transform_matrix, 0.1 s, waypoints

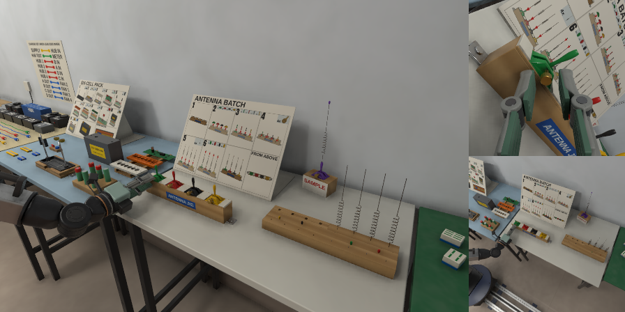R 391 585 60, 1 100 0, 45 -1 89, 24. Base. Camera 1034 119 476, -51 76 -41, 83 55 -2
matrix: -0.891 0.454 0.008 0.391 0.006 -0.005 1.000 0.585 0.454 0.891 0.002 0.060; gripper: 0.024
base: 0.000 0.000 0.000

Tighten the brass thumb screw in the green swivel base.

matrix: -0.995 -0.104 0.007 0.391 0.007 -0.001 1.000 0.588 -0.104 0.995 0.001 0.059
